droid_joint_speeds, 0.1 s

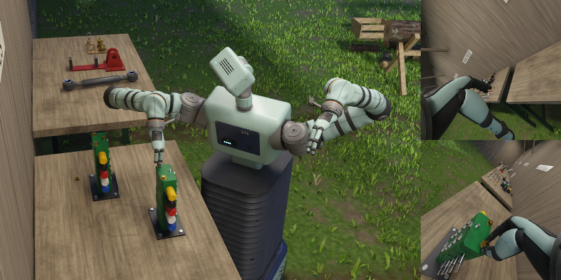R joints 106 75 -55 118 116 -91 68, 515 -130 236, 1 -1 -100, 85 52 0, 2, tips 12 30 104, 14 50 106, 6 38 58. L joints 81 136 -24 118 136 -74 49, 421 363 400, 33 0 -94, -94 0 -33, 81, tips 13 11 103, 20 -88 105, 5 -90 105. Torso joints 120. Base. Camera 1702 627 1157, -78 -37 -51, -45 89 4

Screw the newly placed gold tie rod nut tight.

[-0.01, 0.00, 0.00, 0.01, -0.01, 0.01, 0.01, 0.92, 0.005, -0.028, -0.001, -0.001, 0.033, 0.002, 0.000, 0.000, 0.000, 0.00, 0.00, 0.01, 0.00, 0.00, 0.00, 0.00, 0.00, 0.000, 0.000, 0.000, 0.000, 0.000, 0.000, 0.000, 0.000, 0.000, 0.000, 0.000, 0.000, 0.00]
